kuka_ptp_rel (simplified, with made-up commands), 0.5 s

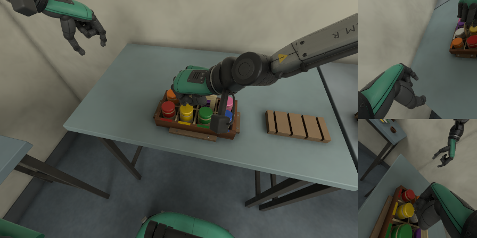R joints 143 12 -139 117 -19 -7 129, 447 91 93, 26 15 -95, 17 96 20, 0, tips 21 44 80, 17 48 125, 6 43 75, -10 41 66, -22 39 60. L joints 80 85 -56 106 93 -66 -18, 519 379 189, 10 15 -98, -81 58 1, 30, tips 15 -16 125, 15 -78 126, 7 -44 74, -10 -41 66, -21 -39 60. Torso joints 193. Base. Camera 158 20 428, 56 18 -81, 24 -97 -5

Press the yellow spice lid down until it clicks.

R: PTP_REL {A1 -1.17, A2 -0.95, A3 -2.90, A4 1.29, A5 -6.06, A6 -4.64, A7 4.11}
L: PTP_REL {A1 -0.01, A2 -0.14, A3 -0.02, A4 -0.13, A5 -0.07, A6 -0.03, A7 -0.01}
L: GRIP(31.0)
